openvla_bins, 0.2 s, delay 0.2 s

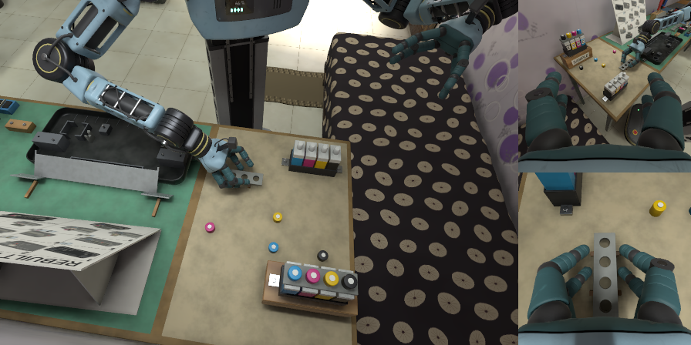R -45 3 750, 65 47 60, -15 85 -51, 39, tips 19 -28 131, 19 28 131, -19 28 131, -19 -27 131. L 345 -217 592, -74 67 6, -61 -70 38, 112, tips 19 66 131, 19 -66 131, -19 -66 131, -19 66 131. Base. Camera 679, 3 -51 -86

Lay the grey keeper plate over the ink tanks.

128 128 128 128 128 128 61 128 128 128 128 127 128 128 127 128 128 129 127 128 128 128 128 128 128 255 128 128 128 128 128 128 128 128 128 128 128 128 128 128 128
